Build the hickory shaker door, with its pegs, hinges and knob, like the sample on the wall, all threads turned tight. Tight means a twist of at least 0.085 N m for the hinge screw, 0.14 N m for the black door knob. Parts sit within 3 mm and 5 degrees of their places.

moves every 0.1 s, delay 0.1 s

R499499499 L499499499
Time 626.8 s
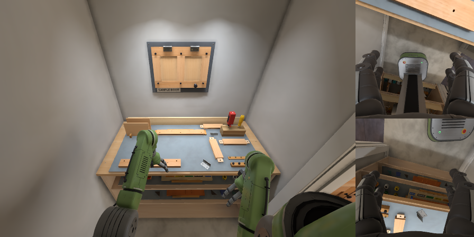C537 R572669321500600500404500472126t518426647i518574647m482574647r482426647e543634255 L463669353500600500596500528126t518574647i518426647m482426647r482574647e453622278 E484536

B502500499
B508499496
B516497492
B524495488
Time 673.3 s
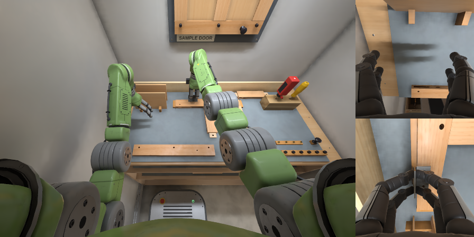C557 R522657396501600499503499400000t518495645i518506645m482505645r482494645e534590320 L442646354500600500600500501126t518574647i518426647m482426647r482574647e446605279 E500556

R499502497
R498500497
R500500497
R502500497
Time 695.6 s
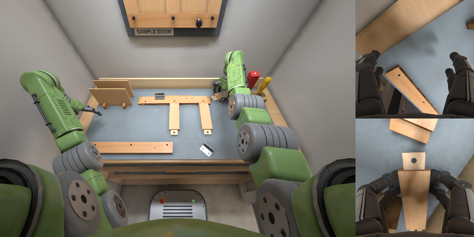C557 R566657397500600500464500593055t518464647i518535646m482535647r482464647e557593320 L381639334500600500553500585126t518574647i518426647m482426647r482574647e424601274 E500556

Rt500531489i500457482m500457482r500544482
Rt500534486i500453478m500452477r500548478
Rt500533487m500453478
hold
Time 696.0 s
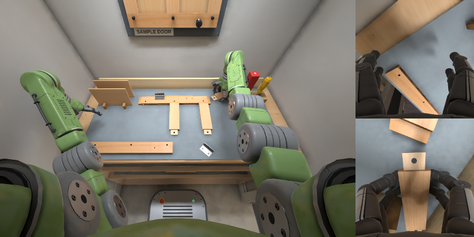C557 R566658397500600500464500593049t518468646i518533646m482533646r482468646e557593320 L381639334500600500553500585126t518574647i518426647m482426647r482574647e424601274 E500556

Rr500545480
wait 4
R500498497
hold
R500499497
hold
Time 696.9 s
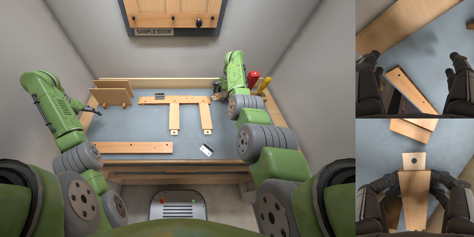C557 R566657397500600500464500593049t518468646i518533646m482533646r482468646e557593320 L381639334500600500553500585126t518574647i518426647m482426647r482574647e424601274 E500556

hold
R500487497
R496477497
R481480498
R464488498
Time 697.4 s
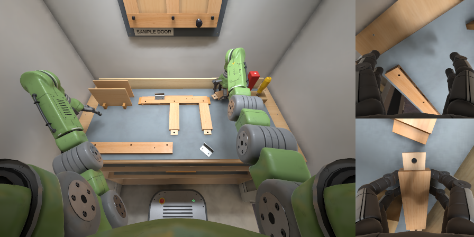C557 R565654397499600500464500593049t518468646i518533646m482533646r482468646e556594319 L381639334500600500553500585126t518574647i518426647m482426647r482574647e424601274 E500556

R453493497
R448494497
R447495498
R448496496500499500500
